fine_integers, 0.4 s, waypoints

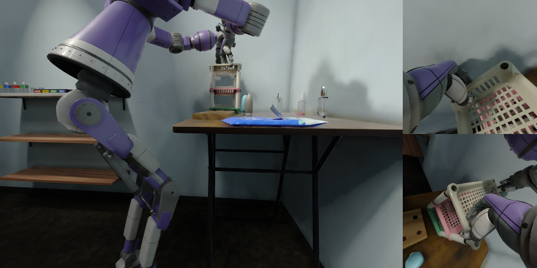R 545 -13 1023, 23 -26 -94, 31 93 -19, 23, tips 20 22 124, 23 67 125, 6 54 124, -10 42 56. L 684 197 1017, -8 2 -100, -69 -72 4, 12, tips 15 -29 124, 23 -58 125, 6 -54 125, -10 -43 56. Base. Camera -239 -739 806, 62 77 -16, 78 -63 0
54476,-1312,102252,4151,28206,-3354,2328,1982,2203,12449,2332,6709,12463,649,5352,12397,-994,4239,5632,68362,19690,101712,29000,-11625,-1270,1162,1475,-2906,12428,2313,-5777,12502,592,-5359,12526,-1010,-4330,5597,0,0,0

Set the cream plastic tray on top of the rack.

54433,-1419,100436,4112,28219,-3447,847,1601,3573,12130,2324,6247,12356,600,4877,12191,-992,4243,5625,68425,19634,99966,29047,-11661,-1235,54,1612,-4369,12036,2237,-5308,12360,613,-4729,12233,-1009,-4338,5600,7,3,-1
